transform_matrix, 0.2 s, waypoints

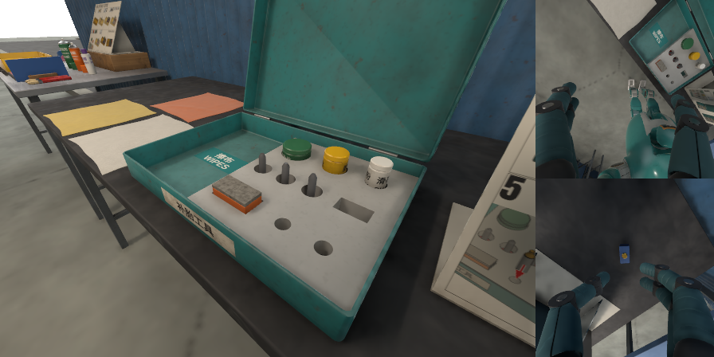R 376 -649 163, 1 0 -100, 4 -100 0, 42, tips 0 -30 146, 12 29 146, -12 29 147. L 474 233 484, 0 0 -100, 0 -100 0, 126, tips 0 75 145, 12 -74 147, -12 -74 147. Base. Head -6 34. Camera 197 -9 240, 82 -8 -56, -10 -100 0
right matrix: 0.999 0.037 0.007 0.376 0.037 -0.999 0.000 -0.649 0.007 0.000 -1.000 0.163; gripper: 0.042; thumb: 0.000 -0.030 0.146; index: 0.012 0.029 0.146; middle: -0.012 0.029 0.147
left matrix: 1.000 0.001 -0.002 0.474 0.001 -1.000 -0.002 0.233 -0.002 0.002 -1.000 0.484; gripper: 0.126; thumb: 0.000 0.075 0.145; index: 0.012 -0.074 0.147; middle: -0.012 -0.074 0.147
base: 0.000 0.000 0.000
head: -0.100 0.599

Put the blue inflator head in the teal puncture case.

right matrix: 0.999 0.037 0.008 0.377 0.037 -0.999 0.000 -0.650 0.008 0.000 -1.000 0.125
left matrix: 1.000 0.001 -0.001 0.474 0.001 -1.000 -0.002 0.233 -0.001 0.002 -1.000 0.484
head: -0.101 0.598
